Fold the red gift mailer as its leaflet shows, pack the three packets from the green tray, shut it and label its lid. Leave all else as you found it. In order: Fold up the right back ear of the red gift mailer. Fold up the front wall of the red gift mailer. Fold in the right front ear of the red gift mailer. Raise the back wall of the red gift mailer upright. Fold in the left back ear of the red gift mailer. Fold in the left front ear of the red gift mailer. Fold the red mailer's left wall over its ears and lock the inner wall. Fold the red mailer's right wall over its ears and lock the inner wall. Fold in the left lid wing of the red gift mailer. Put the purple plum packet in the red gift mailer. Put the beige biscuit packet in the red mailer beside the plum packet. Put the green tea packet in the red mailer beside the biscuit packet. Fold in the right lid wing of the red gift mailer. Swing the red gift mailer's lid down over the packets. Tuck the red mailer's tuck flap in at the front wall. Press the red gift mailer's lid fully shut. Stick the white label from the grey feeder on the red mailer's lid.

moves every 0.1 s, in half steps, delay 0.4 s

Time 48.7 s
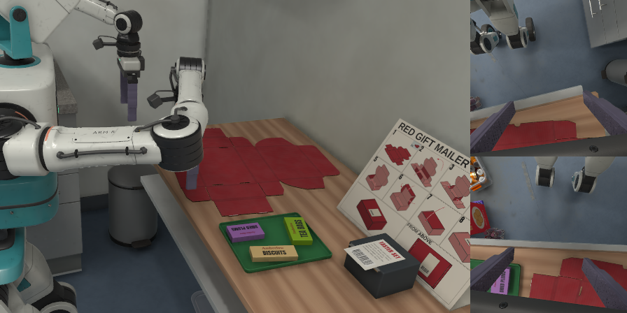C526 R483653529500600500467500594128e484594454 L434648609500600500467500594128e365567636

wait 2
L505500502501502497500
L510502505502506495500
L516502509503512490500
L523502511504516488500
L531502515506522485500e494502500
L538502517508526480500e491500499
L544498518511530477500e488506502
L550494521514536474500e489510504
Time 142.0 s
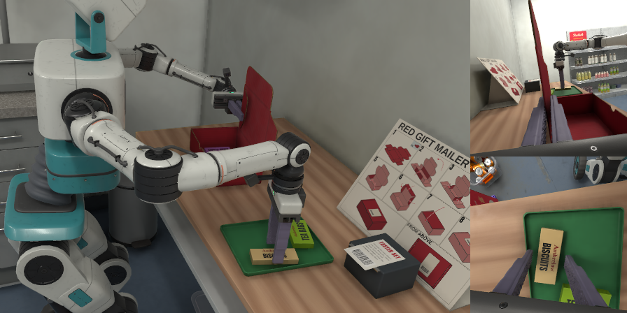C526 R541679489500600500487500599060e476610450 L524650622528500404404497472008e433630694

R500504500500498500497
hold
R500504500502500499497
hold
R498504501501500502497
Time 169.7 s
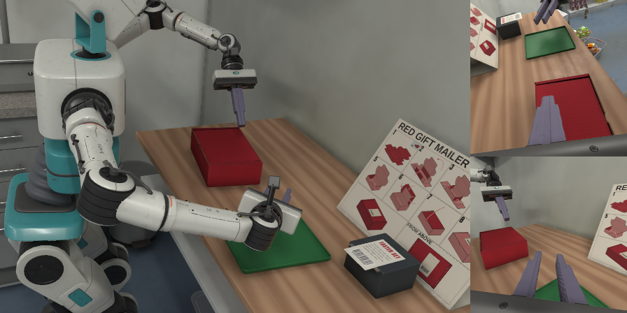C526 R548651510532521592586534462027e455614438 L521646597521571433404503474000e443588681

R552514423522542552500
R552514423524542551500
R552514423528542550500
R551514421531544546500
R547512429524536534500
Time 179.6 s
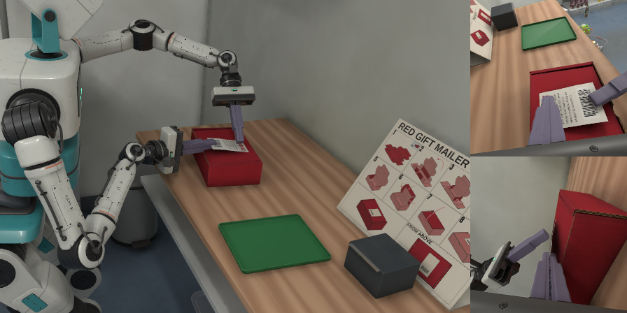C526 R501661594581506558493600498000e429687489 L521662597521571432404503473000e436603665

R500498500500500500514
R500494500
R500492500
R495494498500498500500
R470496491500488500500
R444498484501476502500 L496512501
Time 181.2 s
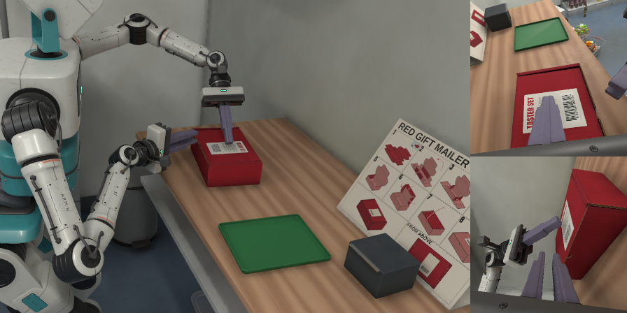C526 R486654590562506578493600498014e433676468 L512662595521571433404503473000e430600670

hold
hold
hold
L499518503503500503530
hold
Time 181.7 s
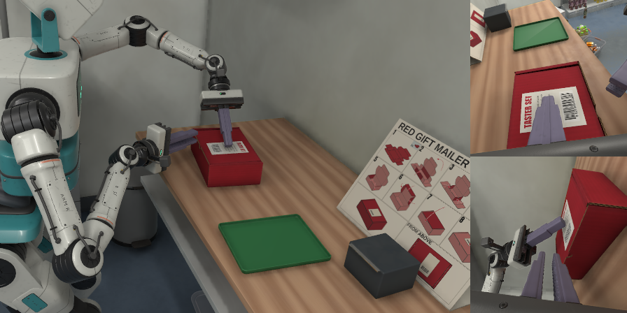C526 R486654590562505578493600498014e433676467 L512662594522570432404504473004e430601671

hold
hold
L501518502503502501522
hold
L498518501
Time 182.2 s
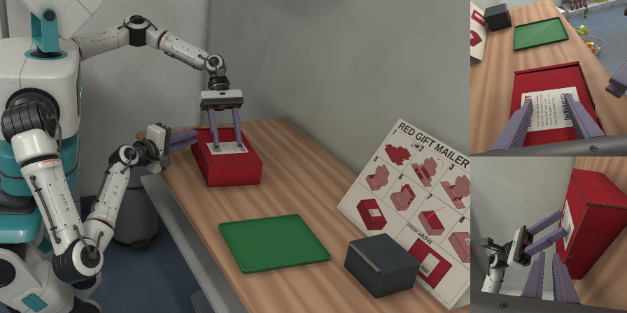C526 R486654590562506578493600498014e433676468 L512662594522570432404503473060e430601671

hold
hold
hold
hold
hold
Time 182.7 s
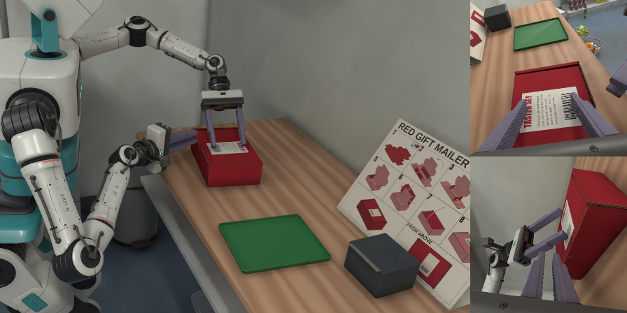C526 R486654590562505578493600498014e433676468 L512662594521569431404503473082e430601671

hold
hold
R503502501
R505502502
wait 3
R503490501500500500512 L501494502
R504478501500500500524 L496470506504500501510
R504472501 L479448520
R502470499500500500536 L457442540500500500518e453464535
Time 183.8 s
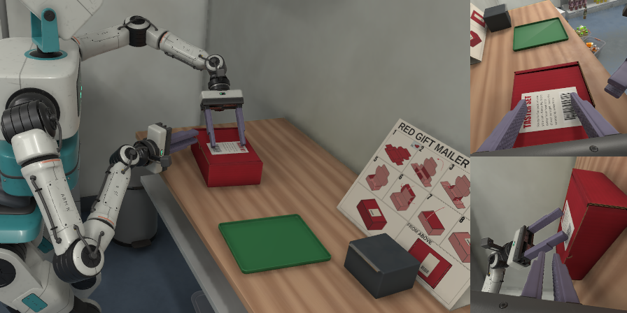C526 R487654590562505578493600498014e433676468 L512662594521569431404503473082e430601671

R503474501 L449444554
R505476502 L448448552
R503484501 L459456540
L469468528
L484484514
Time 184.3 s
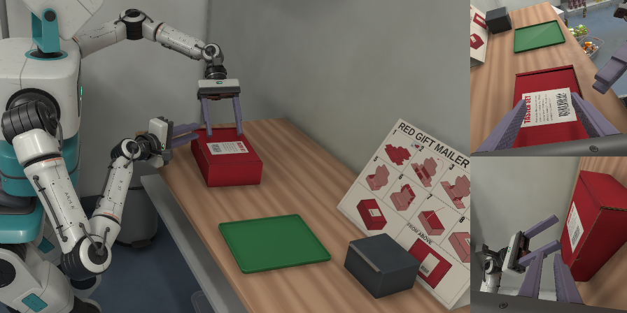C526 R487648590562506578493600498041e439674469 L506652601521570432404503473100e421594677

hold
hold
hold
hold
hold
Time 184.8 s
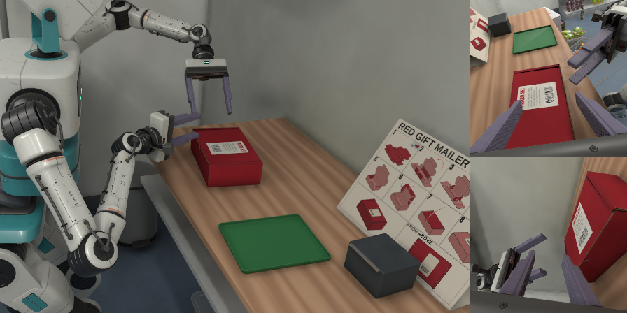C526 R488645590562506578493600498050e440673470 L497643609521570432404503473100e413592682

hold
R498500501
hold
hold
hold
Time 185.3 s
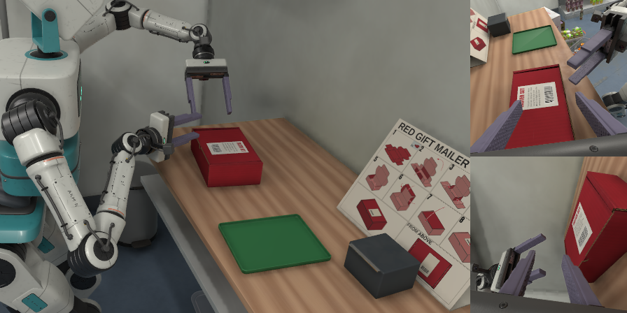C526 R488645590562506578493600498050e440673470 L498643608521570432404503473100e414592682

hold
hold
hold
hold
hold
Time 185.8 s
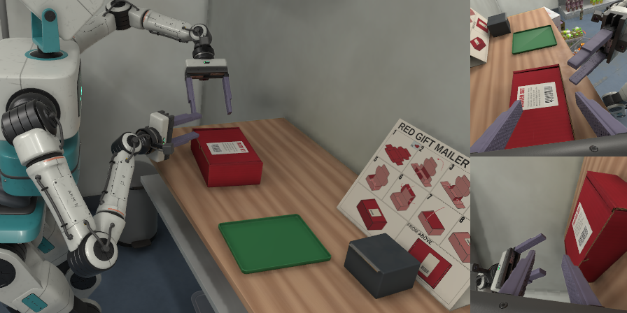C526 R488645591562506578493600498050e440673470 L498643608521570432404503473100e414592682

done
